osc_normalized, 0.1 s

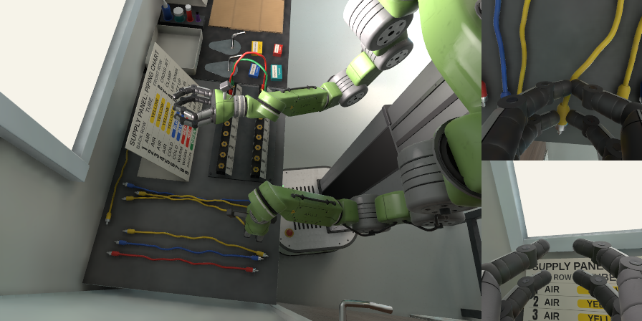R 566 -117 1099, 100 -1 10, 0 -100 -9, 22, tips 19 -19 147, 18 19 147, -18 19 147, -18 -19 147. L 381 185 849, 9 8 -99, -22 -97 -10, 0, tips 19 14 144, 18 4 143, -18 -9 144, -18 12 146. Base. Camera 460 336 1776, -6 -38 -92, -100 9 3

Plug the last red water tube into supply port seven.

[0.001, -0.001, -0.002, 0.005, 0.005, -0.007, 0.65, 0.000, 0.000, 0.000, 0.000, 0.000, 0.000, 0.000, 0.000, 0.000, 0.000, 0.000, 0.000, 0.068, -0.002, 0.108, 0.076, -0.062, -0.014, 1.00, 0.000, 0.000, 0.000, 0.000, 0.000, 0.000, 0.000, 0.000, 0.000, 0.000, 0.000, 0.000, 0.000, 0.000, 0.000]
